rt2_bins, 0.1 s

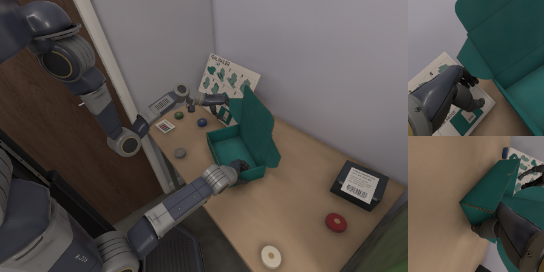R 510 30 21, 68 -13 -72, 1 99 -17, 4, tips 15 46 123, 19 66 123, 4 65 124, -13 63 121, -27 67 109. L 533 327 125, 43 -7 -90, -89 12 -43, 40, tips 15 -19 125, 20 -74 125, 4 -74 125, -13 -75 121, -28 -77 109. Base. Camera 330 -367 649, 9 74 -66, 97 -22 -12

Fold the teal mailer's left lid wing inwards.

0 128 128 128 128 128 128 255 128 128 128 128 128 128 128 128 128 128 129 128 128 128 128 125 118 128 128 130 120 149 128 128 128 128 128 128 128 128 128 128 128 128 128 128 128 128 128 128
